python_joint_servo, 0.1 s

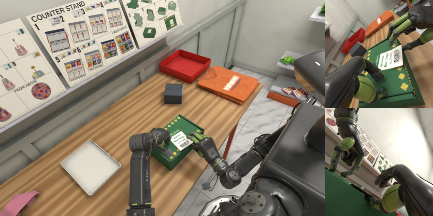R joints 15 8 -80 109 91 91 -105, 383 15 102, 90 -20 -38, 38 -6 92, 31, tips 15 24 124, 24 69 126, 6 70 126, -10 40 66, -21 39 60. L joints 47 42 -43 104 -94 71 149, 460 113 95, 4 -14 -99, -25 96 -14, 19, tips 15 -30 124, 23 -64 125, 6 -64 125, -10 -41 66, -21 -39 60. Torso joints 378. Base. Camera 94 445 816, 53 -49 -70, -72 -69 -6
right.servo_j([0.260, 0.134, -1.388, 1.899, 1.593, 1.591, -1.835])
right.gripper.move(0.031)
right.move_thumb(0.015, 0.024, 0.124)
right.move_index(0.024, 0.069, 0.126)
right.move_middle(0.006, 0.070, 0.126)
right.move_ring(-0.010, 0.040, 0.066)
right.move_little(-0.021, 0.039, 0.060)
left.servo_j([0.827, 0.741, -0.751, 1.819, -1.646, 1.234, 2.596])
left.gripper.move(0.019)
left.move_thumb(0.015, -0.030, 0.124)
left.move_index(0.023, -0.064, 0.125)
left.move_middle(0.006, -0.064, 0.125)
left.move_ring(-0.010, -0.041, 0.066)
left.move_little(-0.021, -0.039, 0.060)
torso.move(0.378)
base.move(0.000, 0.000, 0.000)

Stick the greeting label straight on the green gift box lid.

right.servo_j([0.269, 0.120, -1.378, 1.906, 1.602, 1.582, -1.857])
right.move_thumb(0.015, 0.025, 0.125)
right.move_index(0.024, 0.069, 0.125)
right.move_ring(-0.010, 0.040, 0.065)
left.servo_j([0.812, 0.741, -0.755, 1.813, -1.649, 1.224, 2.585])
left.gripper.move(0.025)
left.move_thumb(0.015, -0.024, 0.125)
left.move_middle(0.006, -0.065, 0.125)
